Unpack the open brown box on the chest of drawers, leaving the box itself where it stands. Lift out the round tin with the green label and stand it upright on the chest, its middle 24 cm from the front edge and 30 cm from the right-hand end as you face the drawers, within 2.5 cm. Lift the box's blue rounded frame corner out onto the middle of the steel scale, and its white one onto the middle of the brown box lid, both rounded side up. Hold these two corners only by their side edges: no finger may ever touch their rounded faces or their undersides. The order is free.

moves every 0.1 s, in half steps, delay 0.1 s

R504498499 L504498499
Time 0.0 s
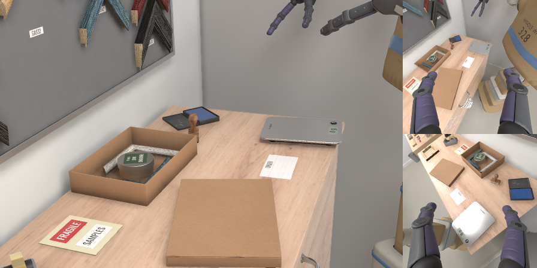C523 R556583611452569446449529581126t500426646i500574647e645547652 L567554468484556581599505516126t500575646i500426647e627536393

R504500499 L504502499
R502510500e503498497 L504510499e490522502
R502522500e507504494 L504524499e485542506
R504534499e507518494 L502536500e485554506
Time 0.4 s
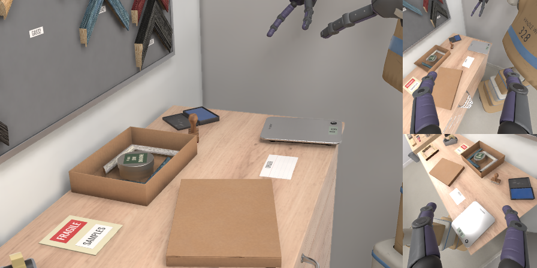C523 R556586611453569446449529581126t500426646i500574647e646547651 L567557468484556581599505516126t500575646i500426647e626541394

R504544499e505526495 L502544500e488558503
R502552500e505528495 L504552499e490562502
R502544500e503530495 L504546499e492554502
R504544499e501534496 L504544499e491554504
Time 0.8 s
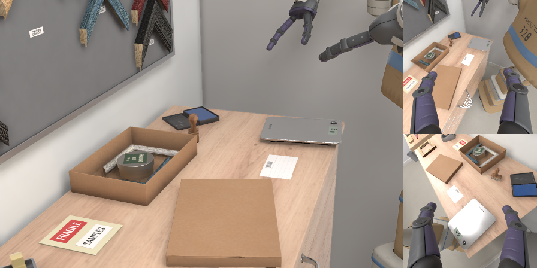C523 R556597611453569446449529581126t500426646i500574647e647553650 L567568468484556581599505516126t500575646i500426647e624553394

R504538499e501532498 L502538500e491548504
R502536500e501530498 L502538500e492546502
R502536500e499530496 L504538499e494546501
R504540499e501532496 L504540499e494548501
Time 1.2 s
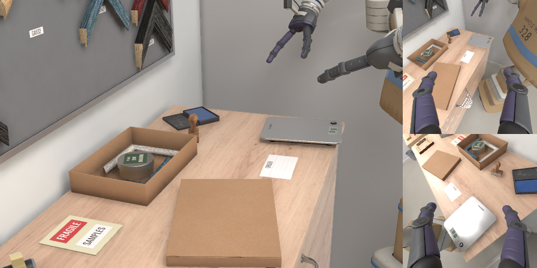C523 R556605611453569446449529581126t500426646i500574647e647560649 L567577468484556581599505516126t500575646i500426647e622564395

R504538499e501532496 L504538499e492546502
R502536500e499530496 L504536499e492544502
R502536500e499532496 L502536500e492544502
R504540499e501534496 L502540500e492548502
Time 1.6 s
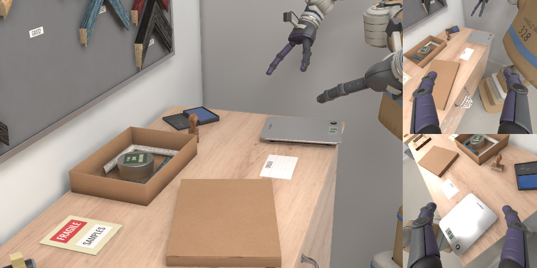C523 R556614611453569446449529581126t500426646i500574647e648567648 L567586468484556581599505516126t500575646i500426647e621574395

R504540499e501536496 L504540499e494548501
R502534500e500538498 L504536499e496542501
R502524500e500538498 L504526499e496532501
R504512499e500526498 L504512499
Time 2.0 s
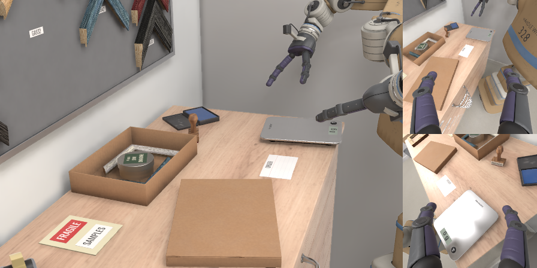C523 R556622611453569446449529581126t500426646i500574647e648573647 L567593468484556581599505516126t500575646i500426647e620581395

hold
hold
hold
L502500500
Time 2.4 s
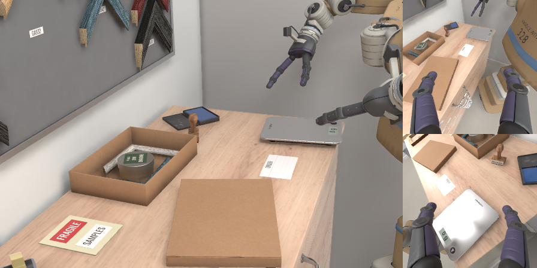C523 R557623611453569446449529581126t500426646i500574647e648576647 L567594468484556581599505516126t500575646i500426647e620584395

hold
R497500495t500512500i500488500
R489500488502502500500e482512512
R472502478504504501500t500510499i500490499e464522523
R452504464504506501500t500502501i500497501e440516531
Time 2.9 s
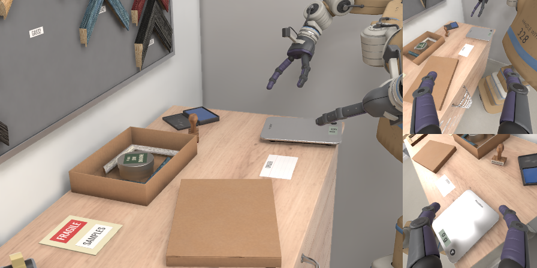C523 R554623610452570447450528582109t500437646i500562647e644578649 L567594468484556581599505516126t500575646i500426647e620584395

R432506451506510501500t500512502i500478502e410500534
R419508439510512500500t500499500i500497500e379488534
R412508433511512502500t500499498e356490527
R412508433509512502500t500501499i500498499e344498511
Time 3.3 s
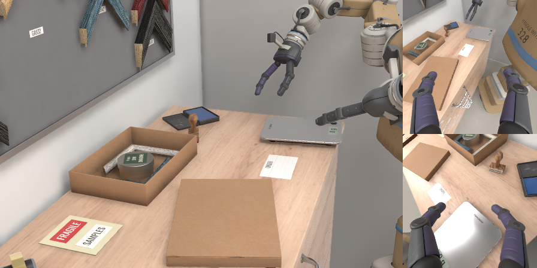C523 R541625601450573453455524586090t500444648i500550649e628578655 L567594468484557581599505516126t500575646i500426647e620584395

R412508433509514502500t500501499i500504499e325520493
R412508433509514502500i500504499e314552473
R419506437509512502500
R436506450506510501500t500499500
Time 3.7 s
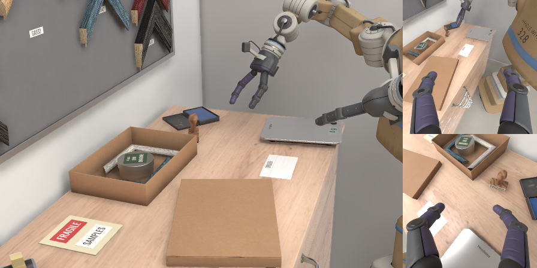C523 R519628585446576463464518591098t500442646i500557647e583586652 L567594468484557581599505516126t500575646i500426647e620584395

R449504459506510501500e396534443 Le498502500
R452504462507510502500e419504446 Le498502500
R439504453509510502500e418486435 Le498500500
R422508441510512500500e412478418 Le499498504
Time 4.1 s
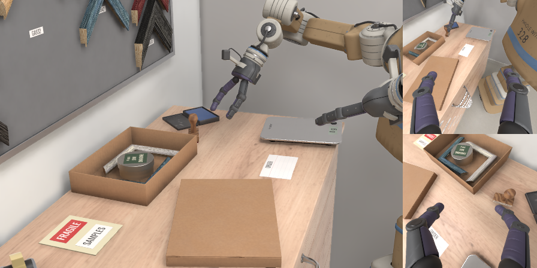C523 R507629576443577470470514594101t500441646i500558647e564589640 L567594468484556581599505516126t500575646i500426647e620584395

R412508433510512500500e415468403
R412508433511512502500e429464402
R412508435511512502500e440462397
R412508435511514502500e448462389
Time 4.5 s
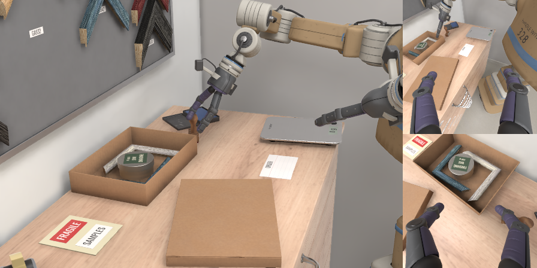C523 R487632562442579481478507597101t500441646i500558647e548581619 L567594468484557581599505516126t500575646i500426647e620584395

R420506441509512502500e462472396
R430506449507510504500
R452504464505508503500
R472504478
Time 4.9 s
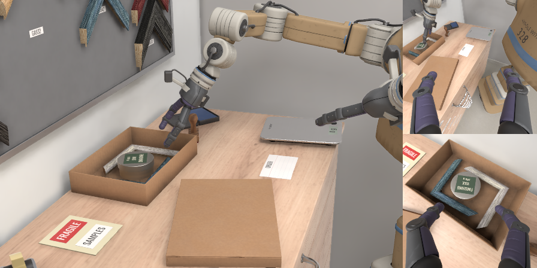C523 R470634551441580491486501599101t500441646i500558647e542577599 L567594467484556581599505516126t500575646i500426647e620584395

R487502491500502502500
R498500499
hold
hold
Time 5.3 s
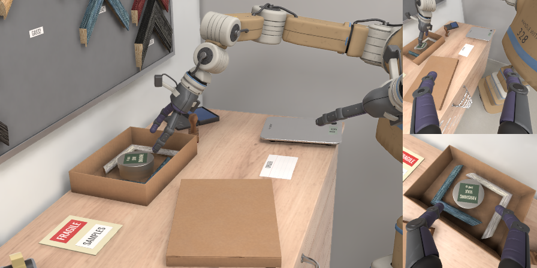C523 R468634549440580493488500599101t500441646i500558647e541577597 L567594467484556581599505516126t500575646i500426647e620584395

hold
hold
R504496501
hold
R504496501
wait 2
R496504499500500498500
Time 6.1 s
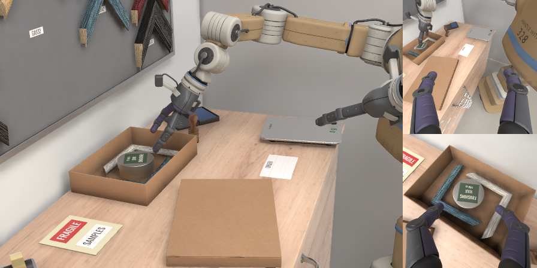C523 R468634549440580493488500599101t500441646i500558647e541577597 L567594467484556581599505516126t500575646i500426647e620584395

R487512497
R474526494501500496500
R464538494501500496500
R461542493501500496500
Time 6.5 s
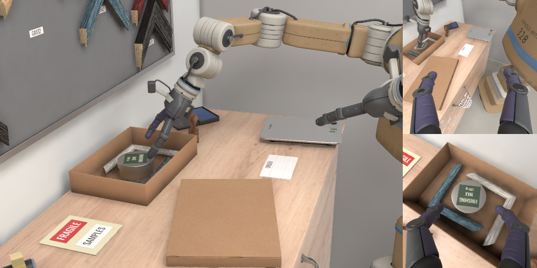C523 R462640548443582493488500599101t500441646i500558647e540580591 L567594467484556581599505516126t500575646i500426647e620584395

R466540494501500496500
R479534497
R490528500
R497524503
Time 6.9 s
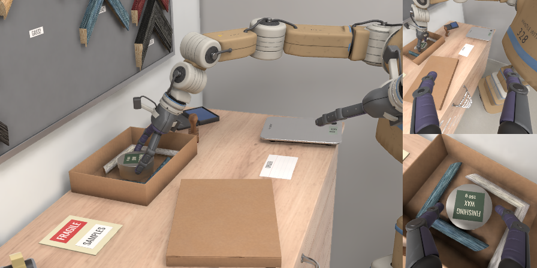C523 R456648547445583493488500599101t500441646i500558647e540583583 L567594467484556581599505516126t500575646i500426647e620584395

R499518502
R503510503
hold
hold
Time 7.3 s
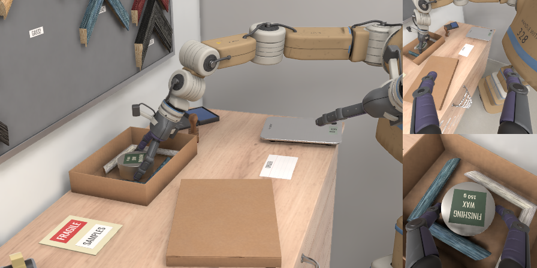C523 R455651547444583493488500599101t500441646i500558647e539586582 L567594467484556581599505516126t500575646i500426647e620584395

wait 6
R504500501
R504502501
R504502501
R505502503
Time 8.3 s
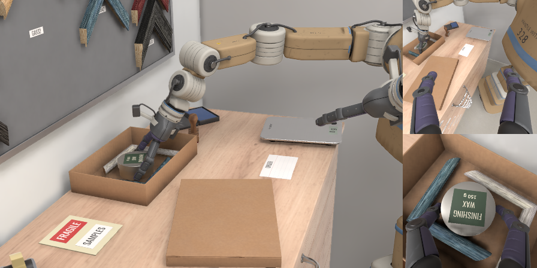C523 R455652547444583493488500599101t500441646i500558647e539586582 L567594467484556581599505516126t500575646i500426647e620584395

R507504502
R505504503
R504504501
R504496501
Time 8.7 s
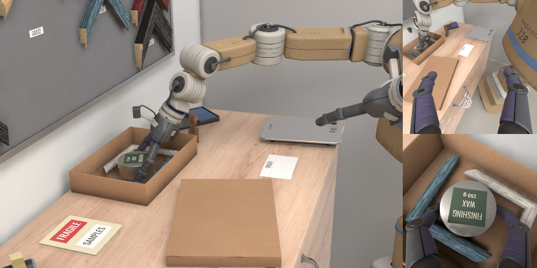C523 R455653547444583493488500599101t500441646i500558646e539587582 L567594467484556581599505516126t500575646i500426647e620584395

hold
hold
hold
hold
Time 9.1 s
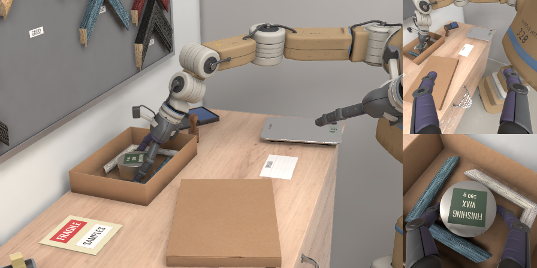C523 R455653547444583493488500599101t500441646i500559646e539587582 L567594467484556581599505516126t500575646i500426647e620584395

hold
R504494501
R504492501t500506500i500494500
hold
Rt500505500i500494500
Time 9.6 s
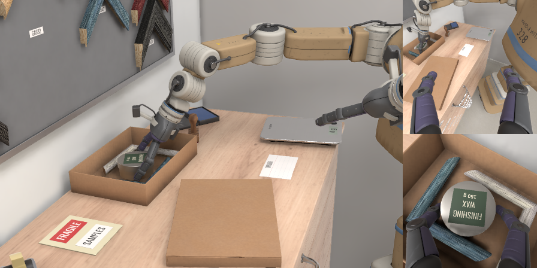C523 R455652547444583493488500599092t500445646i500554646e539586582 L567594467484556581599505516126t500575646i500426647e620584395

Ri500494500
Ri500494500
Rt500502500i500494500
Rt500503500i500494500
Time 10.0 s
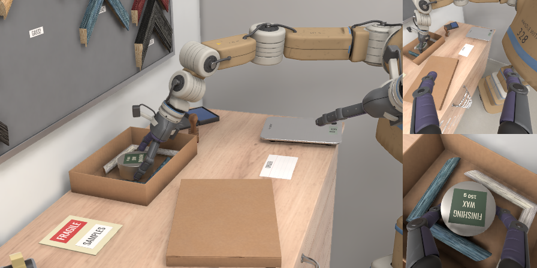C523 R455652547444583493488500599084t500447646i500548646e539586582 L567594467484556581599505516126t500575646i500426647e620584395

Rt500501500i500494500
Ri500498500
Rt500509500i500486499
Rt500519500i500474497
Rt500525498i500465493
hold
R505496503t500525497i500463492
hold
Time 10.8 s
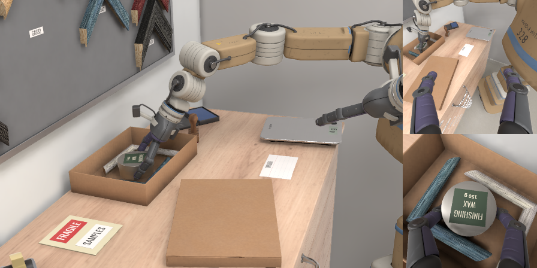C523 R455652547444583493488500599077t500451646i500545646e539586582 L567594467484556581599505516126t500575646i500426647e620584395

hold
hold
R504486501
R504476501
R506460501
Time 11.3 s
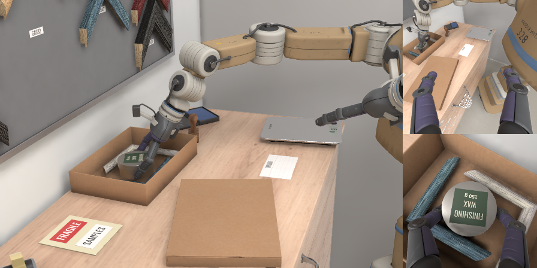C523 R455651547444583493488500599077t500451646i500545646e539585582 L567594467484556581599505516126t500575646i500426647e620584395

R509446502500500498500
R515428503
R528420504
R545432506
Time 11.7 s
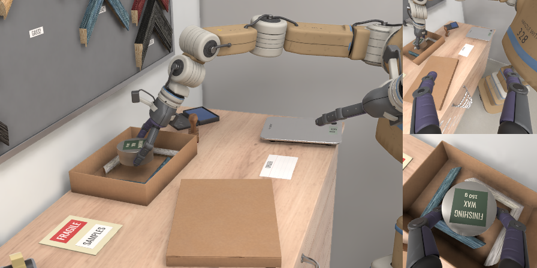C523 R457639547445583493488500599077t500451646i500545646e540577584 L567594467484556581599505516126t500575646i500426647e620584395

R558454509
R551472508
R534484506
R517492502
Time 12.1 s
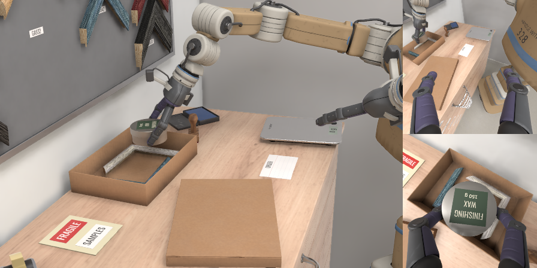C523 R466630549444583493488500599077t500451646i500545646e542574593 L567594468484556581599505516126t500575646i500426647e620584395

hold
hold
hold
hold
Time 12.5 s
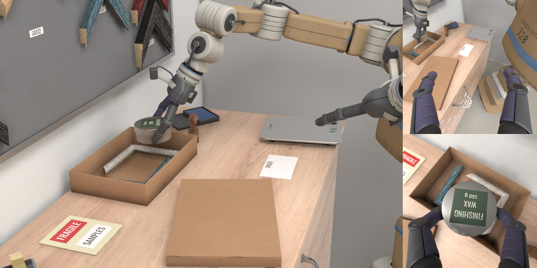C523 R467630549445583493488500599077t500451646i500545646e542574593 L567594467484556581599505516126t500575646i500426647e620584395

hold
R504498499
hold
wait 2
R514496505498496500500e503492512
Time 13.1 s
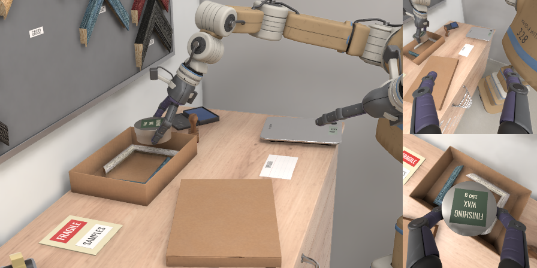C523 R467630549445583493488500599077t500451646i500545646e542574593 L567594467484556581599505516126t500575646i500426647e620584395

R525496510498492500500e505492528
R544494522500484500500e511494553
R563496530500476500500e519500578
R579496538500468500500e529504596
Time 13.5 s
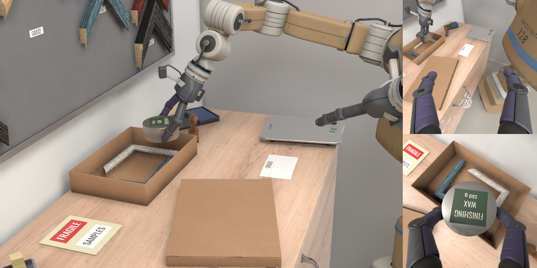C523 R476630552446583487477500597077t500451646i500545646e545572605 L567594467484556581599505516126t500575646i500426647e620584395

R591496544500464500500e541502601
R596496547500462500500e548506597
R597498544500462498500
R597498544500462498500
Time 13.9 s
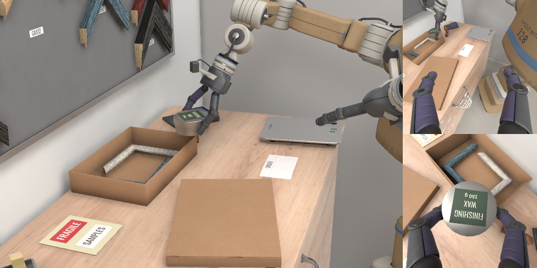C523 R495630561451582472452500587077t500451646i500545646e555574627 L567594468484556581599505516126t500575646i500426647e620584395

R595500545500462498500
R595510545501462498500
R590526542501464498500
R562552528500474500500
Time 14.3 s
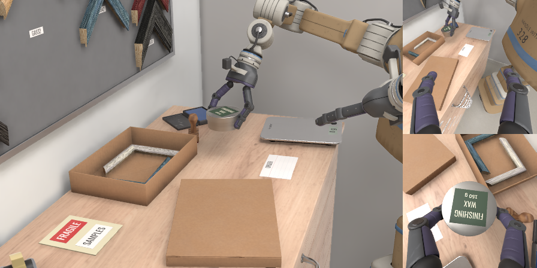C523 R515633571460583461430500571077t500451646i500545646e569582643 L567594468484556581599505516126t500575646i500426647e620584395

R534574514500486500500
R516570506
R507556502500498498500
R504538499
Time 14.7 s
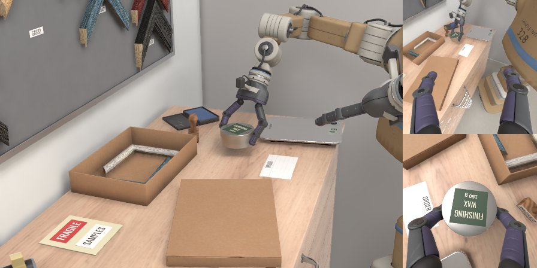C523 R519648572463583458425500567077t500451646i500545646e574588647 L567594468484556581599505516126t500575646i500426647e620584395

R504524501
R504510501
hold
hold
